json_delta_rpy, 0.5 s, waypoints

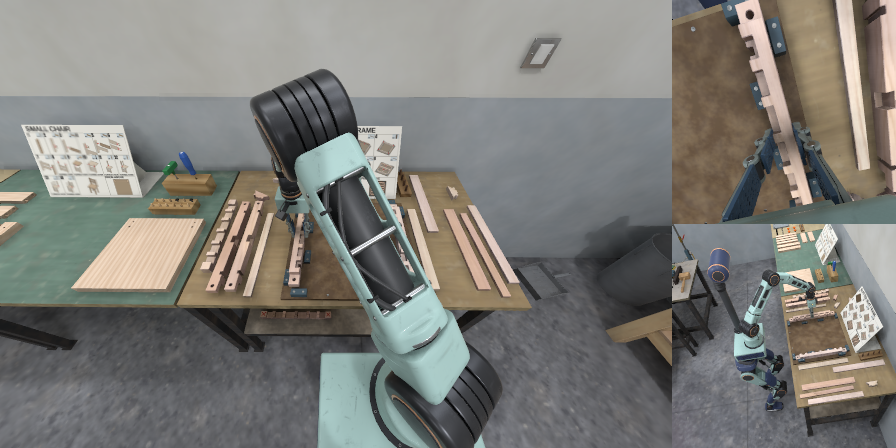R 500 263 76, 0 0 -100, 1 100 0, 31. Base. Head 0 49. Camera -2 135 689, 66 0 -75, 0 -100 0

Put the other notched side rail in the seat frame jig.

{"arm": {"position": {"x": -0.3, "y": -0.6, "z": -20.9}, "rotation": {"roll": 0.0, "pitch": -0.3, "yaw": 0.3}, "grip": 0.16}, "base": {"forward": -0.1, "left": 0.2, "turn_left": 0.0}, "head": {"pan": 0.0, "tilt": -0.1}}
